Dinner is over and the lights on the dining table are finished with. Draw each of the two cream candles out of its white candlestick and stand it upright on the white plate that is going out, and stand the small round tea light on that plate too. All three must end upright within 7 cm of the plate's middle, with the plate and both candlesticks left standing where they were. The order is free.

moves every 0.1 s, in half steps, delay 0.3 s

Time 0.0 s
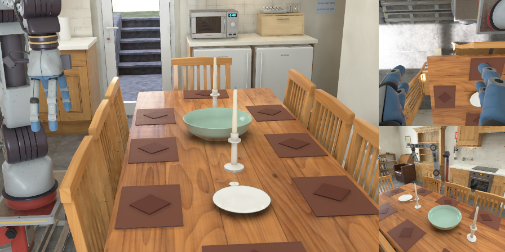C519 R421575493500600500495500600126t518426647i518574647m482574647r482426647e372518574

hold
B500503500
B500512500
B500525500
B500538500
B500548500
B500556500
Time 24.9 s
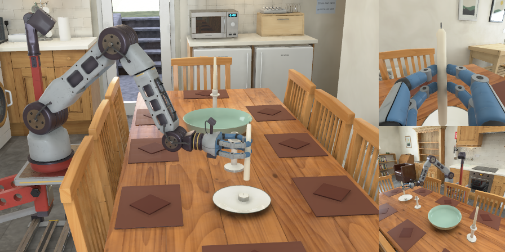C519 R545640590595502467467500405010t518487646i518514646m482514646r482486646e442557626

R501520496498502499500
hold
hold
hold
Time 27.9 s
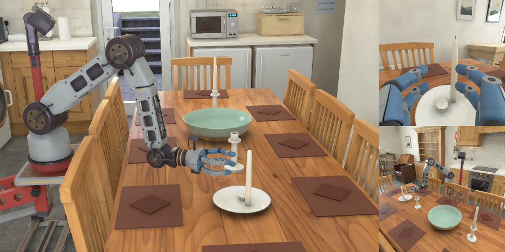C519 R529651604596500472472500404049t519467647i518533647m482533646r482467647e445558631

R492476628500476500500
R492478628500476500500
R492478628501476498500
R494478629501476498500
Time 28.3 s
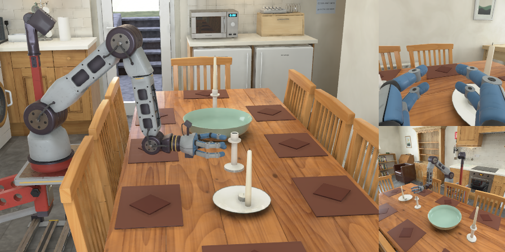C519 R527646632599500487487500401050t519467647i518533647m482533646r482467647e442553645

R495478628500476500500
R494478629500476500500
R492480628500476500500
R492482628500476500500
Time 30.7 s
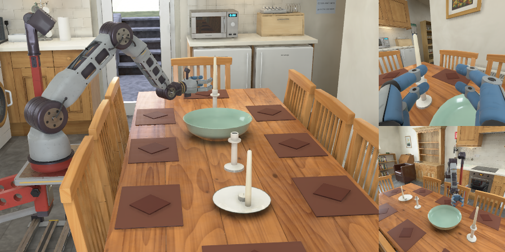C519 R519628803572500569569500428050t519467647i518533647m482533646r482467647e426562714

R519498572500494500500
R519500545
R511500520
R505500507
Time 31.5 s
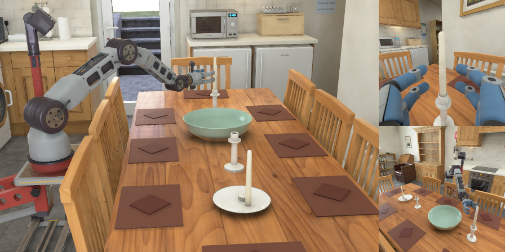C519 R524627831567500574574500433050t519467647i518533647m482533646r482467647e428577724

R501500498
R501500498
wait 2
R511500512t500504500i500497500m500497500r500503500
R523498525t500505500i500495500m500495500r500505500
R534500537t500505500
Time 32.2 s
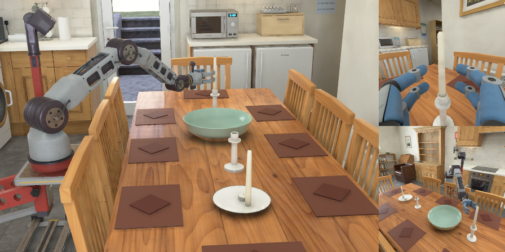C519 R524627831567500574574500433050t519467647i518533647m482533646r482467647e428577724

R539496544t500505500i500495500m500495500r500505500
R533500539t500505500i500495500m500495500r500505500
R522498527t500505500i500495500r500505500
R512498513t500505500i500495500m500496500r500505500
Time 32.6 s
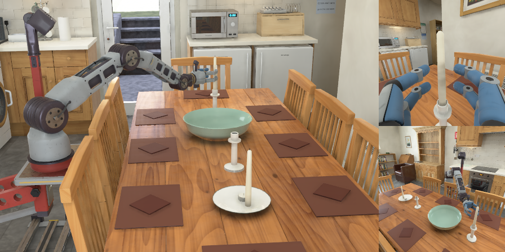C519 R530626838567500574574500433040t519472647i518528647m482529646r482472647e431587727

R505500504t500505500i500495500m500496500r500505500
Rt500505500i500495500m500496500r500505500
Rt500505500i500495500m500496500r500505500
Rt500505500i500495500m500496500r500505500
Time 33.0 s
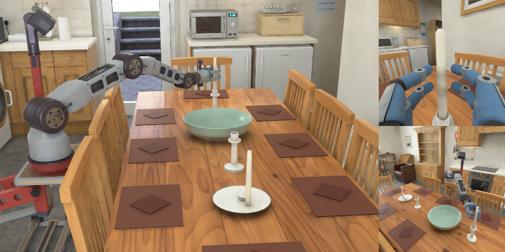C519 R534626842567500574574500433028t519479647i518522647m482524646r482477647e432593729

Rt500505500i500495500m500496500r500505500
Rt500505500i500495500m500496500r500505500
Rt500505500i500495500m500496500r500505500
Rt500501500i500499500m500496500r500505500
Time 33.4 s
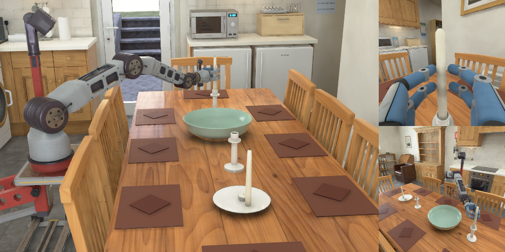C519 R534626841567500574574500433016t519485647i518517647m482519646r482483647e432593729

Rt500499500m500496501r500501500
Rt500504498i500494498m500497499r500504498
Rt500509496i500488495m500491496r500510495
Rt500514495i500482493m500486494r500517493
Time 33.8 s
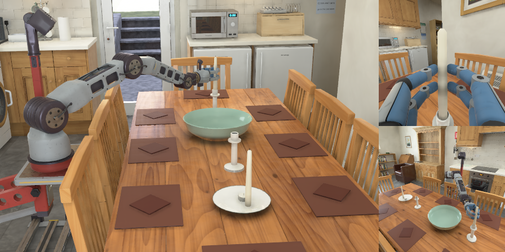C519 R533626842567500574574500433014t519486647i518516647m482516647r482486647e432593729

Rt500513495i500482492m500484493r500517493
hold
R499500502
hold
hold
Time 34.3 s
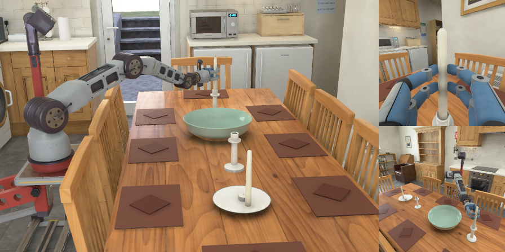C519 R533626842567500574574500433010t519489646i518515647m482515646r482487646e432593729

hold
R500482500
R500464497
R499448492
R497450482
R492458451500504500500
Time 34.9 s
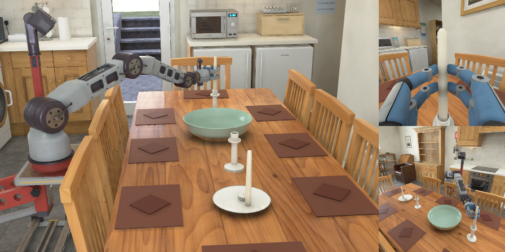C519 R533622842567500574574500433010t519489646i518515647m482515646r482487646e432591728

R490472420500506500500
R488488392500508500500
R487500378500508500500
R485508373500510500500
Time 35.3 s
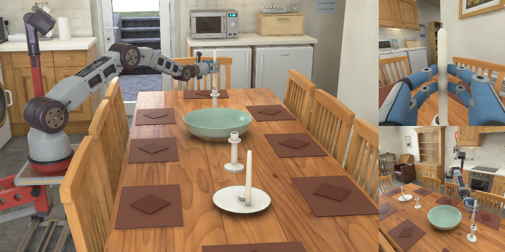C519 R532614832569500573573500431010t519489646i518515647m482515646r482487646e429576723

R485512373499510502500
R485514373499512502500
R485512373500512500500
R487514375500512500500
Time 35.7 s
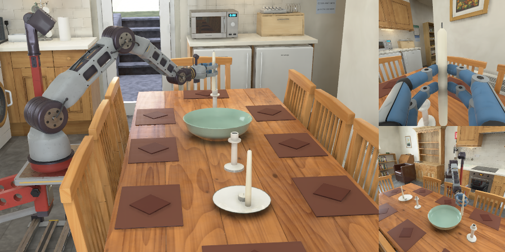C519 R529615805573500568568500427010t519489646i518515647m482515646r482487646e426559711

R487514375500512500500
R485514373500514500500
R485514373500514500500
R488514373500516500500
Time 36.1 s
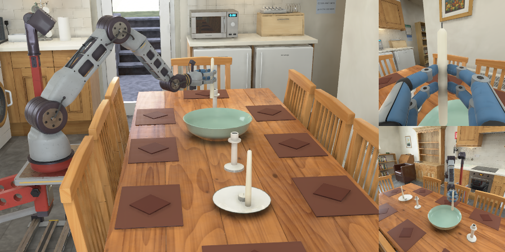C519 R526618778579500561561500421010t519489646i518515647m482515646r482487646e424549699

R491514373500516500500
R492514374500516500500
R494514373500518500500
R495514374500520500500
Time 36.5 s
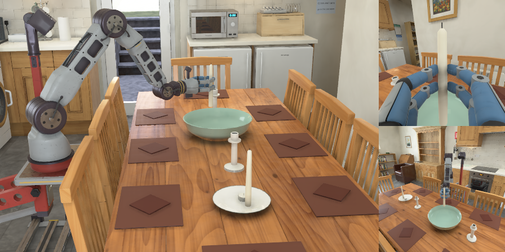C519 R523620751585500553553500415010t519489646i518515647m482515646r482487646e423543689

R495514374500520500500
R498516374500520500500
R498514374500520500500
R499514375500522500500
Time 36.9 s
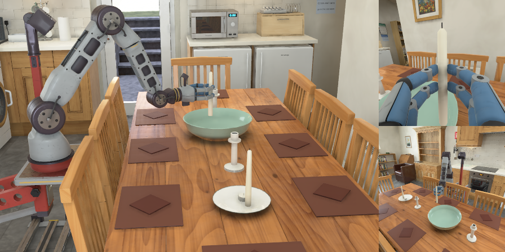C519 R522623724591500541541500409010t519489646i518515647m482515646r482487646e423540680

R501514377498522499500
R504514376498522499500
R505514375500524500500
R505514375500524500500
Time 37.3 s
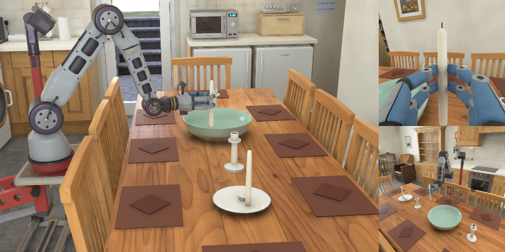C519 R521626697596500527527500404010t519489646i518515647m482515646r482487646e426539670

R507514376500524500500
R509514376500524500500
R511514377500524500500
R512514376500524500500
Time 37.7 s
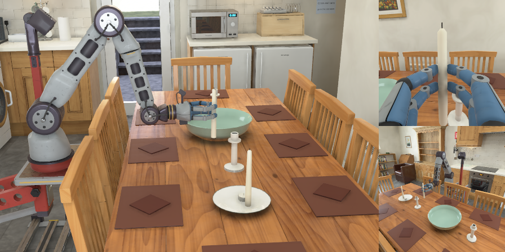C519 R523629669599500511511500401010t519489646i518515647m482515646r482487646e429540659

R514514377500524500500
R514514377500524500500
R514516377500522500500i500482493m500483493r500515494
R515518376500522500500
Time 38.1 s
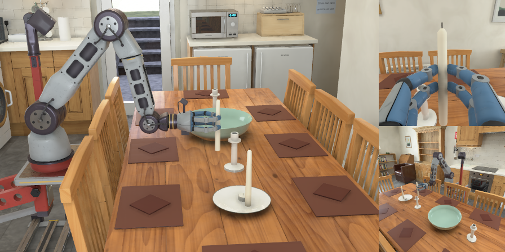C519 R525632642600500494494500400010t519489646i518515647m482515646r482487646e432542648

R517520377500522500500
R517526380500520500500
R517530382500520500500
R516538392500518500500
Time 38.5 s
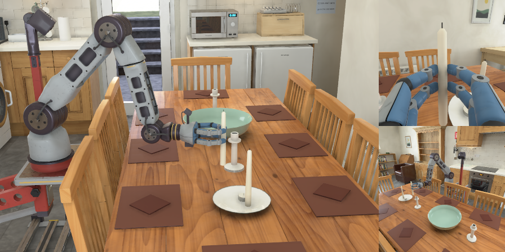C519 R528636615598500478478500402010t519489646i518515647m482515646r482487646e435547636

R516542411500514500500
R513542442500510500500
R511534472
R507520492
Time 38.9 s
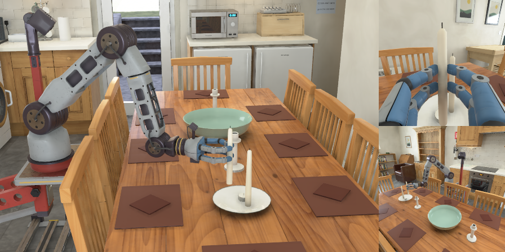C519 R532644592594500466466500406010t519489646i518515647m482515646r482487646e440555625

R501506498
hold
hold
R500514500
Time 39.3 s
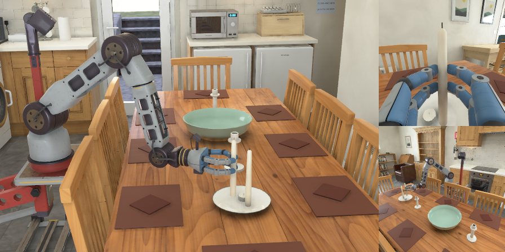C519 R533649588593500464464500407010t519489646i518515647m482515646r482487646e443560623

R500526500
R500532500
R500526500
R500524500
R500516500
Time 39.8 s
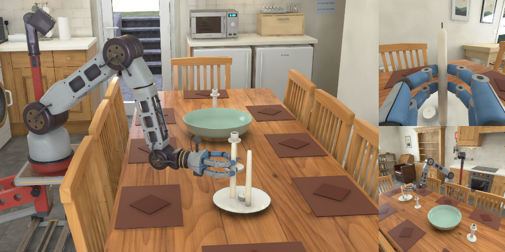C519 R533652588593500464464500407010t519489646i518515647m482515646r482487646e446563622

hold
hold
Rt500509497i500486495m500487495r500512496
R500502500t500503499i500495499m500496499r500504499
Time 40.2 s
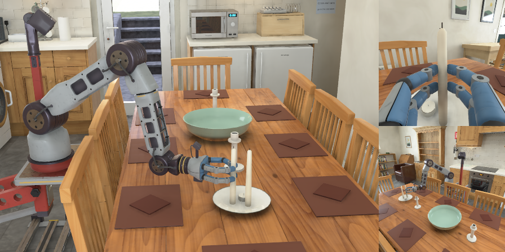C519 R533656588593500464464500407010t519488646i518515647m482515646r482487646e447566621

Rt500499500i500501500m500501500r500499500
hold
Rm500501500
R498500499t500499500i500501500r500499500
Rt500497500i500503500m500503500r500497500
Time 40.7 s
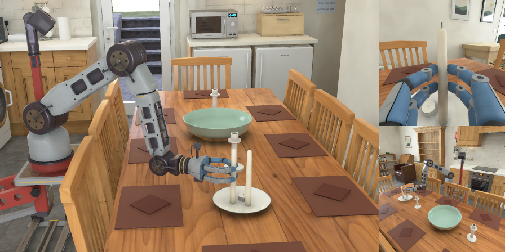C519 R533656588593500464464500407014t519487647i518517647m482517646r482485647e447566621

R497500500t500491500i500507500m500507500r500493500
R488500505t500489500i500509500m500510500r500490500
R472498511t500488500i500511500m500512500r500489500
R452496519t500489500i500511500m500512500r500488500
R437490524t500489500i500511500m500512500r500488500
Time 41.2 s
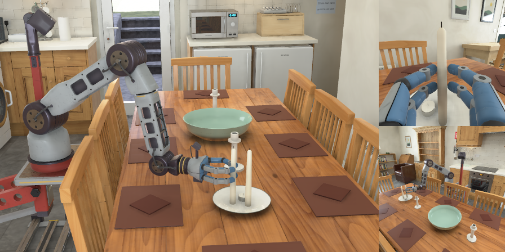C519 R532656588593500464464500407023t519481647i518521647m482521647r482482647e447566621

R427472529t500489500i500512500m500512500r500488500
R421454530t500489500i500512500m500512500r500488500
R428446528t500492500r500491500
R442450521m500504500
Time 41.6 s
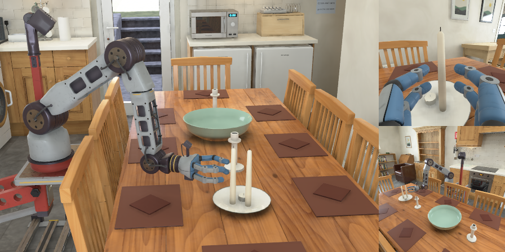C519 R521655593593500464464500407050t519467647i518533647m482534647r482468647e443560622

R460462516
R474474509m500499500
R488488505
hold
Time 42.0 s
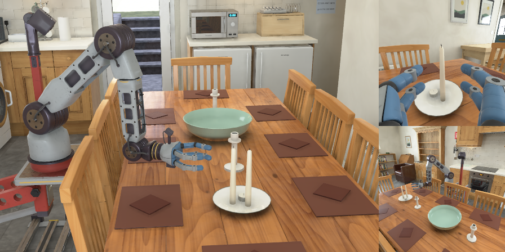C519 R507644598593500464464500407069t519458647i518543647m482544647r482458647e435549626

hold
hold
hold
hold
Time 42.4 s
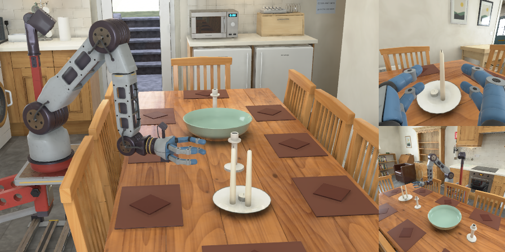C519 R505642599593500464464500407069t519458647i518543647m482543647r482458647e433548626

hold
hold
hold
hold
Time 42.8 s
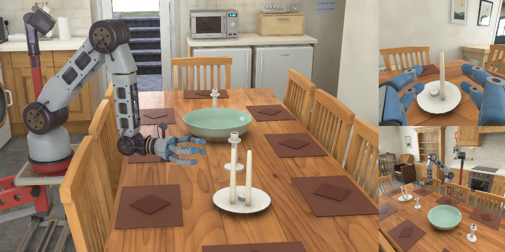C519 R505642599593500464464500407069t519458647i518543647m482543647r482458647e434548626

hold
hold
hold
hold
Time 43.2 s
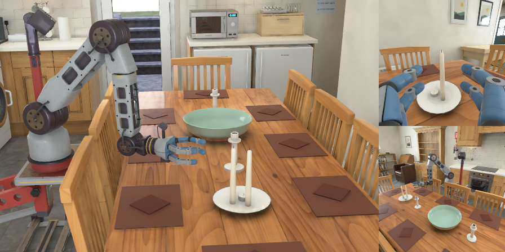C519 R505642599593500464464500407069t519458647i518543647m482543647r482458647e434548626

done
